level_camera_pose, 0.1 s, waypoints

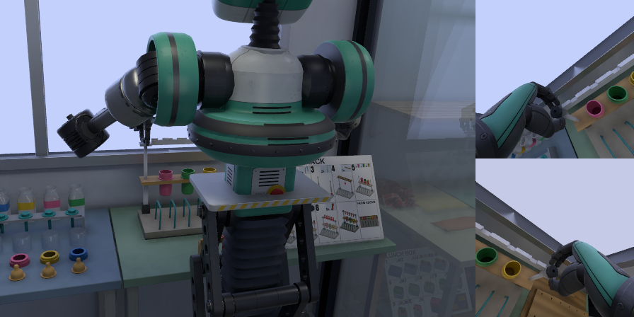R -3 433 1601, 2 100 1, -29 0 96, 27, tips 8 26 124, 24 66 125, 6 70 126, -10 42 56, -22 42 51. L -286 436 1502, 2 100 -1, 28 -1 -96, 28, tips 19 -26 124, 24 -69 126, 5 -68 125, -10 -42 56, -22 -42 51. Base. Camera 724, 2 31 95, 100 -6 0
R499608650502600501471500596027t500500500i500500500m500500500r500500500l500500500 L429609625502600499528499404028t500500500i500500500m500500500r500500500l500500500 B500500500

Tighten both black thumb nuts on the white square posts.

R499608650501600500436500577035t506496501i500505501m500502500r500498508l501498507 L429609626501600500563499422034t497503500i500497500m501497500r500502507l501503506
